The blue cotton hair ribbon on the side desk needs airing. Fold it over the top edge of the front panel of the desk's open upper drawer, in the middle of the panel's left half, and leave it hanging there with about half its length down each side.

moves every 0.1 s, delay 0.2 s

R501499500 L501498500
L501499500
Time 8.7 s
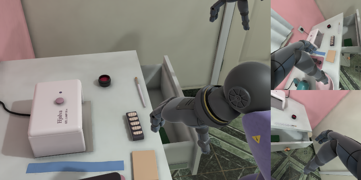C540 R573604455501600499420501560083t517489604i526592607m507592607e622553510 L522606345501600500580499440082t517511604i526408607m507408607e576614292

R502499500 L500500501500499500500
L497502502501497499500e496501502
L493504503501495499500e494503504
L489506504502494498500e492504505
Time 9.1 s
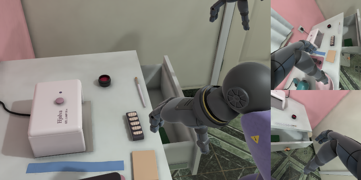C540 R573604455501600499420501560083t517489604i526592607m507592607e622553510 L522606345501600500581499441082t517511604i526408607m507408607e576614292

L487508505502492498500e491505506
L484510506502491497500e489506508
L482512508502490497500e487506510
L481514510502488498500e487506510
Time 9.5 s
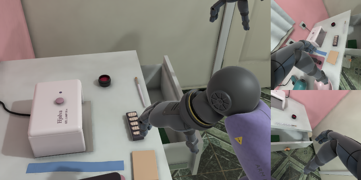C540 R573604455501600499420501560083t517489604i526592607m507592607e622553510 L516610347504600503586498450082t517511604i526408607m507408607e573615294

L480515511501488498500e486506511
L479515512501488498500e485506512
L478515512500487498500e484505512
L478516513499487499500e483505513
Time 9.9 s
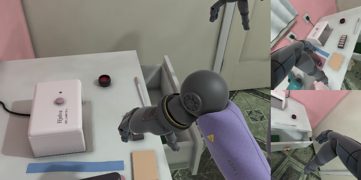C540 R573604455501600500420501560083t517489604i526592607m507592607e622553510 L507617351508599506593494465082t517511604i526408607m507408607e568618298

L480515514499488500500e484504514
L481513514498488501500e485503513
L482512512498488502500e486501513
L483511511498490503500e487501512
